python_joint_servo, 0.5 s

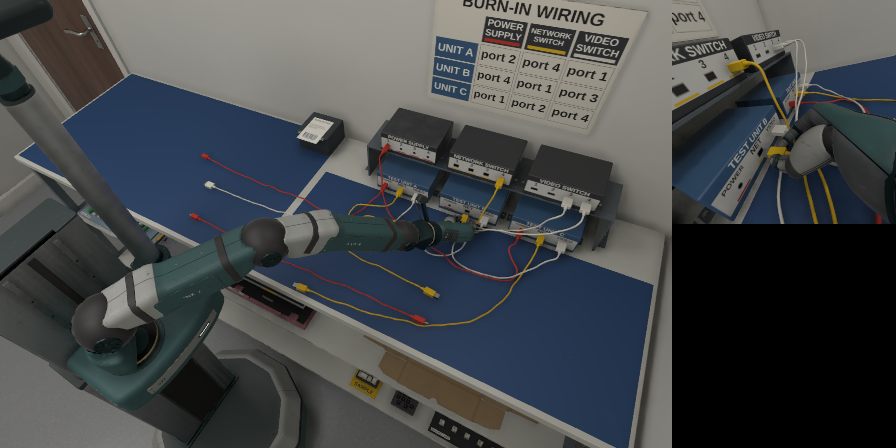R joints -53 75 49 -8 72, 544 713 893, -8 85 -52, 100 7 -5, 3, tips 15 34 123, 16 60 124, 7 45 63. Torso joints 632. Base. Camera 684 -36 1819, -38 49 -78, 86 51 -10
arm.servo_j([-0.931, 1.312, 0.863, -0.138, 1.259])
arm.gripper.move(0.003)
arm.move_thumb(0.015, 0.034, 0.123)
arm.move_index(0.016, 0.060, 0.124)
arm.move_middle(0.007, 0.045, 0.063)
torso.move(0.632)
base.move(0.000, 0.000, 0.000)

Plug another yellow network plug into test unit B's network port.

arm.servo_j([-0.936, 1.334, 0.819, -0.106, 1.307])
arm.gripper.move(0.000)
arm.move_thumb(0.016, 0.048, 0.118)
arm.move_index(0.018, 0.046, 0.119)
